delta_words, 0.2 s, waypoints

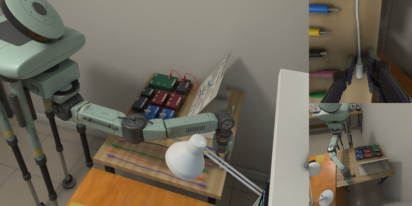R 305 1040 901, 10 99 -3, 94 -10 -32, 21. Base. Camera 1059, 0 61 79, 100 0 0

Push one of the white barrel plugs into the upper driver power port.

R down 3 close 21
